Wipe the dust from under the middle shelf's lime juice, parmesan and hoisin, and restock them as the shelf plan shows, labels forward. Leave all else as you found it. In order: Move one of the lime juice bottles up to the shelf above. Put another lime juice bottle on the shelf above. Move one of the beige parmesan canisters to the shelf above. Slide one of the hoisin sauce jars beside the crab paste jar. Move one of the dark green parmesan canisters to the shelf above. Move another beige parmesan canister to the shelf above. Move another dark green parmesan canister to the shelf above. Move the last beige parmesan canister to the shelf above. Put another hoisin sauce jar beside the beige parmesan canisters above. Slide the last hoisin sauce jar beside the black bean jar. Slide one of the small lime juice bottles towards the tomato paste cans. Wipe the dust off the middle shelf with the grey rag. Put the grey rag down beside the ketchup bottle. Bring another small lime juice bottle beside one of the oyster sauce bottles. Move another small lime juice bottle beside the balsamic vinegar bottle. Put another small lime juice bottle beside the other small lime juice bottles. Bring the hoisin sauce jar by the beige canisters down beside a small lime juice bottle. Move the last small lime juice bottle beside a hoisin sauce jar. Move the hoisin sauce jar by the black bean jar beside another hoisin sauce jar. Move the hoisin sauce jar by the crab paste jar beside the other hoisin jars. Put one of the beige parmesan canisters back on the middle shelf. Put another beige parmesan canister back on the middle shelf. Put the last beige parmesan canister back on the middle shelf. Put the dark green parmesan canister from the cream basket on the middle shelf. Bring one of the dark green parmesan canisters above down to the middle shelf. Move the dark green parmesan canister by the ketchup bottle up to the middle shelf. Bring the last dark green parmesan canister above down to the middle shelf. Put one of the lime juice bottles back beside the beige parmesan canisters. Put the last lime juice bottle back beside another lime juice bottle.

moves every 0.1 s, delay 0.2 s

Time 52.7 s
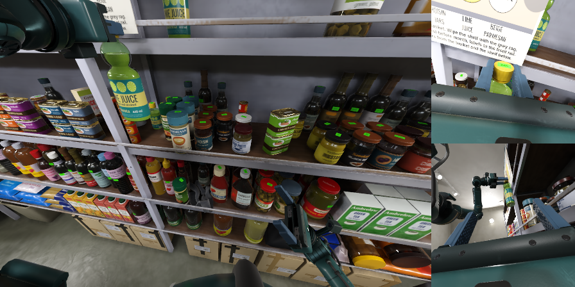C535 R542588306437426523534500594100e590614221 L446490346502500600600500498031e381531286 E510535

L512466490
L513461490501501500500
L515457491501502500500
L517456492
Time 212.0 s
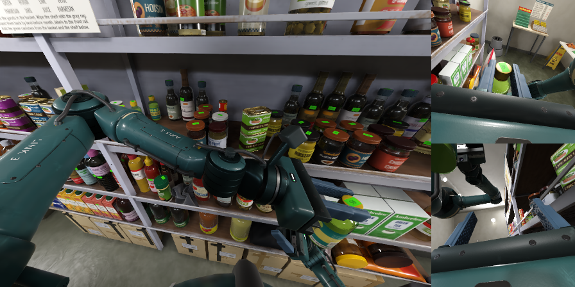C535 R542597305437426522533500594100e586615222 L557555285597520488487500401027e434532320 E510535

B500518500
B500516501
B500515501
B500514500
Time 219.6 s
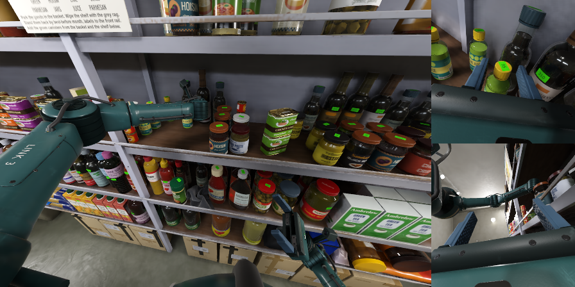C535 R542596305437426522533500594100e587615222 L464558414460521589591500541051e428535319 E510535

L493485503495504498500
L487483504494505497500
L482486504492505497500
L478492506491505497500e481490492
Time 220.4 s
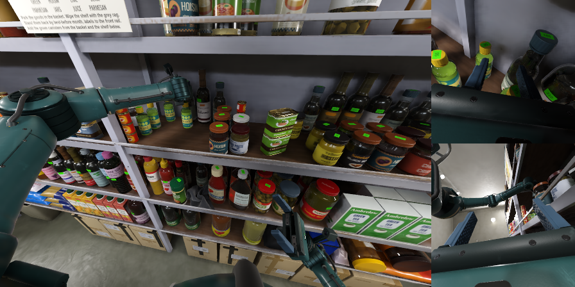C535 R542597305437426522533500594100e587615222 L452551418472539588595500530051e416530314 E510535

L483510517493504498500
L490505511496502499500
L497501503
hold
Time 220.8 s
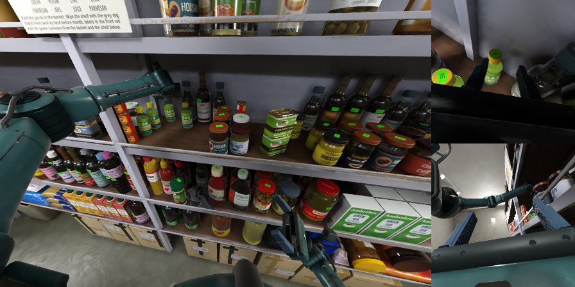C535 R542597305437426522533500594100e587615222 L443554425479550584597500524051e416531315 E510535

hold
hold
hold
L495505506497502499500
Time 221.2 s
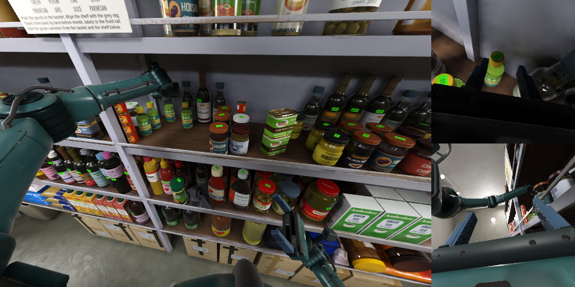C535 R542597305437426522533500594100e587615222 L443554425479550584597500524051e416531315 E510535

L489509512495503498500
L488511515495503498500
L491509514495503499500
L496505509
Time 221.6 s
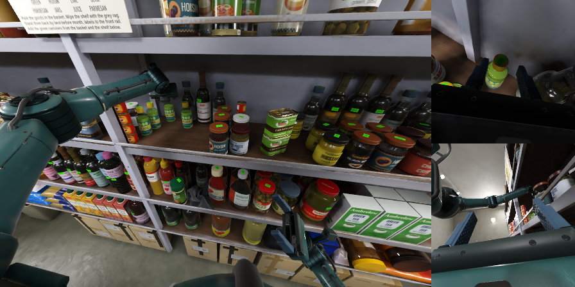C535 R542597305437426522533500594100e587615222 L439558430483555581598500521051e419533316 E510535

hold
hold
L499499499500500500460
L500499500500500500460
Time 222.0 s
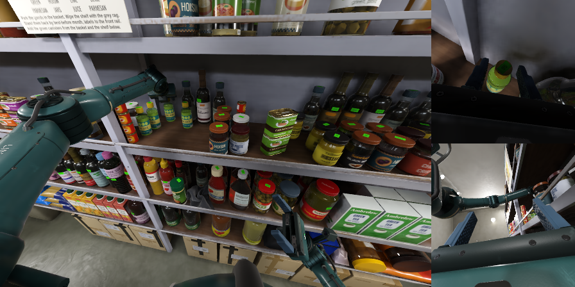C535 R542597305437426522533500594100e587615222 L438559432485558580598500519051e422533317 E510535

L500500500500500500460
L500500500500500500465
hold
hold
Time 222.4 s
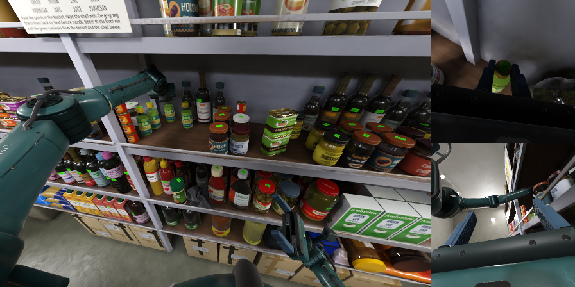C535 R542597305437426522533500594100e587615222 L438559432485558580598500519027e421533317 E510535

L500498500
L500490500
L500479500
L500473500
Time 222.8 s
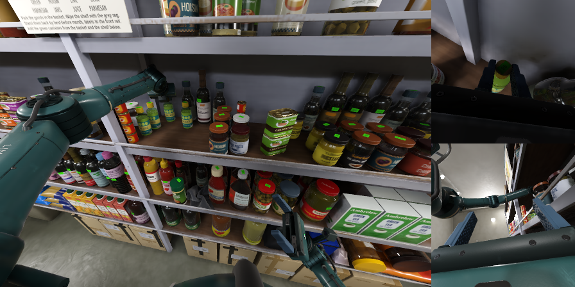C535 R542597305437426522533500594100e587615222 L438558432485558580598500519027e422533317 E510535

L501474500
L501484500
L500495500
hold
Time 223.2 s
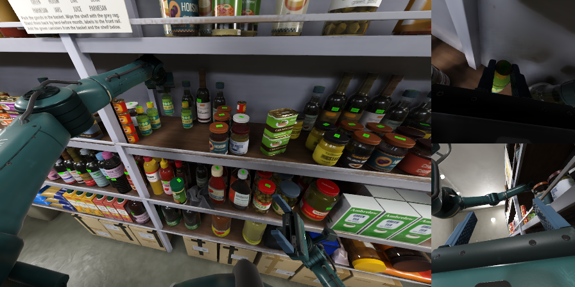C535 R542597305437426522533500594100e587615222 L438548432485558580598500519027e424529317 E510535

hold
hold
L503502493501501500500
L507506484500502500500
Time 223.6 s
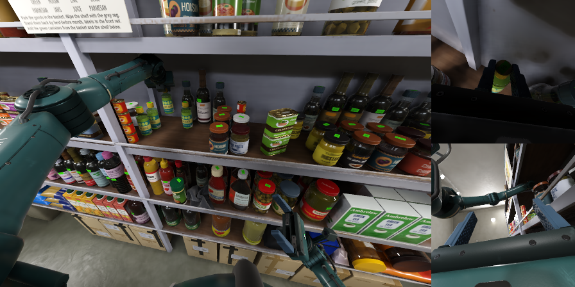C535 R542597305437426522533500594100e587615222 L438548432485558580598500519027e424529317 E510535

L509508475500504500500
L514509467500505500500e467498486
L519510461500505500500
L523509459499506500500
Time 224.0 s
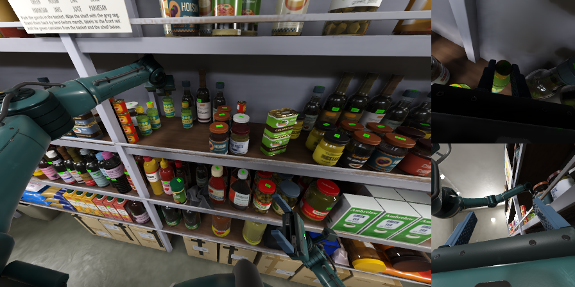C535 R542597305437426522533500594100e587615222 L442551422489557581599500514027e412529312 E510535

L524506463499507500500
L524504468500506500500
L524503475500506500500
L525502481500506500500
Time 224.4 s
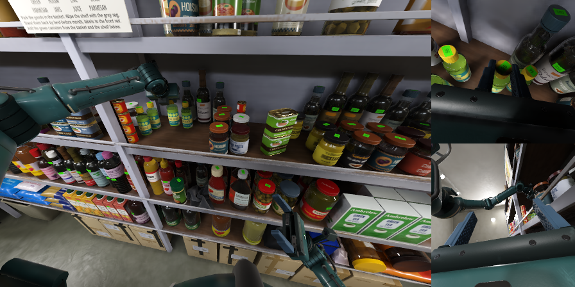C535 R542597305437426522533500594100e587615222 L453554405496557582600500505027e402529307 E510535

L527502487500506500500
L530502493500506500500
L531501500500506500500
L529501506500506500500e517495509
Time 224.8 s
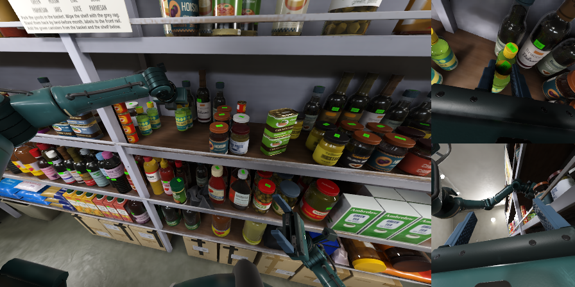C535 R542597305437426522533500594100e587615222 L465555399504557582600500496027e404529308 E510535

L524501511500506500500e517497509
L519500512501505500500
L510501508
hold
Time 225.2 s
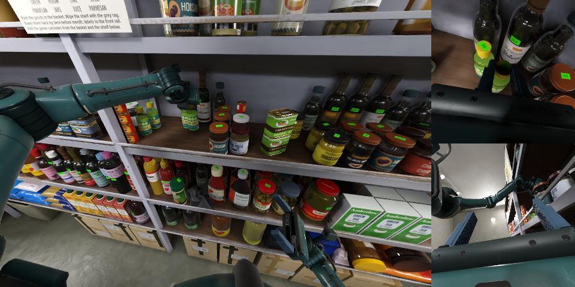C535 R542597305437426522533500594100e587615222 L475556403511557581599500487027e411529312 E510535

L500499499
hold
hold
hold
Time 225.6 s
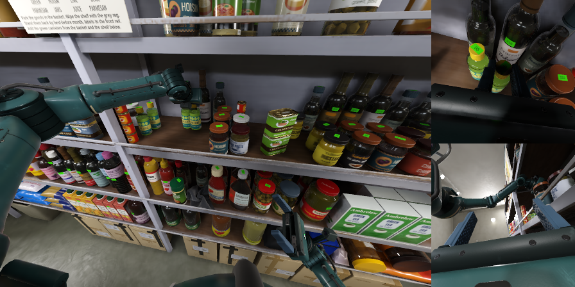C535 R542597305437426522533500594100e587615222 L476556404511557582599500487027e412529313 E510535

L502501506499502500500
L505502513499503500500
L506502515500503500500
L505503514
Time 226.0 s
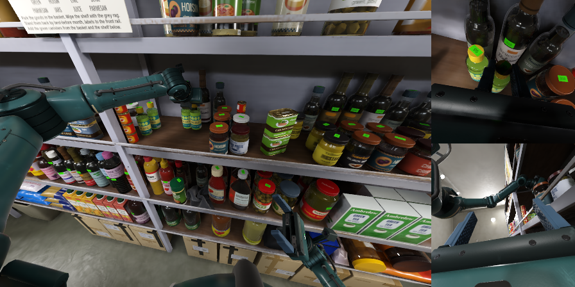C535 R542597305437426522533500594100e587615222 L477556407513558581599500484027e414529314 E510535

L503505508500501500500
L501507502
hold
L499502500500500500524
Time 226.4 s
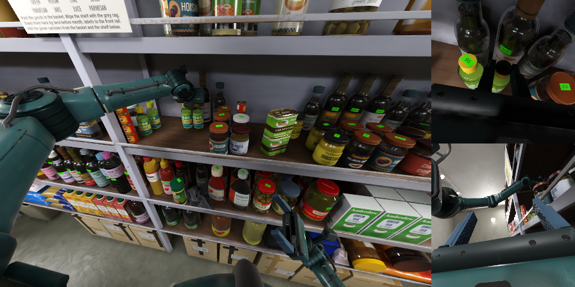C535 R542597305437426522533500594100e587615222 L479559411514558580598500482027e417531315 E510535

hold
hold
hold
hold
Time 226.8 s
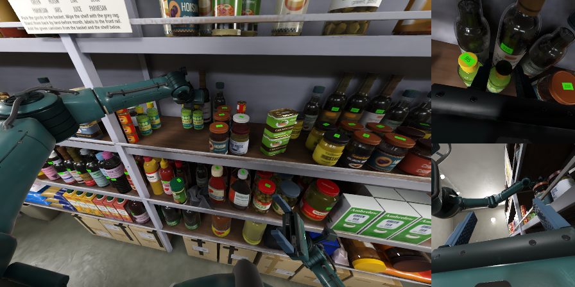C535 R542597305437426522533500594100e587615222 L478559411514558580598500482049e416531315 E510535

hold
hold
hold
L497499492500497500500
L493498484500493500500
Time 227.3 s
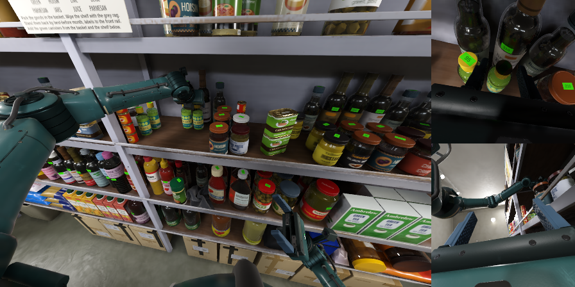C535 R542597305437426522533500594100e587615222 L478559411514558580598500482051e416531315 E510535

L487497481500491500500
L482498482500490500500
L475498483500488500500
L468499483499486500497
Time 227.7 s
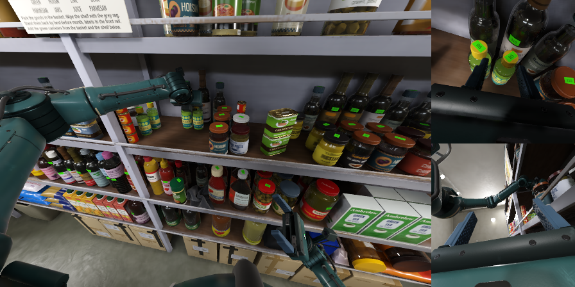C535 R542597305437426522533500594100e587615222 L472558402502557582600500497051e412530313 E510535

L460500483499484500500e482496489
L454500484500482500495e482495488
L450499486500481500500
L449500488499481500500
